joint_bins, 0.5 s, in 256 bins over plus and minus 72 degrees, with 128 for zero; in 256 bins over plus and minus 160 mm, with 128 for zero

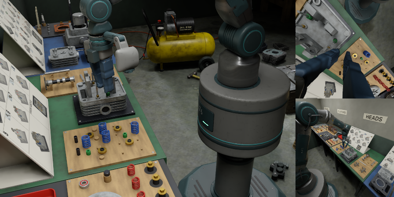R joints -11 23 100 4 59 -20, 546 111 114, -3 5 -100, -48 87 6, 16. Torso joints 52. Base. Camera 668 1071 635, -22 -83 -51, -96 27 -4

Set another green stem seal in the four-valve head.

121 139 118 130 141 60 46 128 128 128 128
